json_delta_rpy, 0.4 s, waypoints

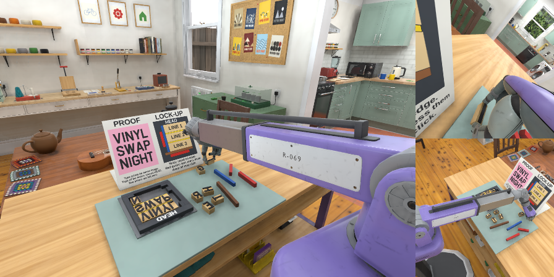R 805 -34 50, 0 0 -100, 30 -95 0, 18, tips 15 19 121, 15 71 123, 7 33 79, -8 30 71, -17 30 63. Base. Camera -33 394 550, 83 -41 -38, -43 -90 1

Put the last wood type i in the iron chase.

{"arm": {"position": {"x": -33.1, "y": 94.4, "z": 25.8}, "rotation": {"roll": -0.1, "pitch": 0.2, "yaw": 21.3}, "grip": 0.04, "thumb": {"thumb_x": 0.1, "thumb_y": 7.9, "thumb_z": -1.0}, "index": {"index_x": 0.8, "index_y": -8.3, "index_z": -1.0}, "middle": {"middle_x": 0.1, "middle_y": -0.5, "middle_z": -5.5}, "ring": {"ring_x": 0.1, "ring_y": -0.6, "ring_z": -5.7}, "little": {"little_x": 1.0, "little_y": 1.0, "little_z": -2.0}}, "base": {"forward": 0.2, "left": 0.0, "turn_left": 0.0}}
